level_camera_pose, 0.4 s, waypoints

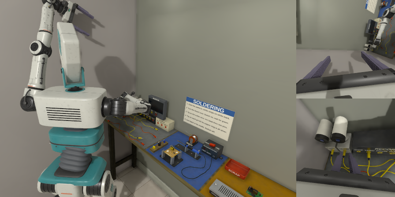R -127 641 1437, 24 74 62, 66 35 -67, 24. L -420 -101 1192, 67 45 60, -12 85 -51, 128. Base. Camera 1516, 1 34 94, 100 -4 0
R468660609524574562566535433024 L395475548567545560488585449128 B500500500

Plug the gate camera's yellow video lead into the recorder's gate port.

R475654595541577550583492444024
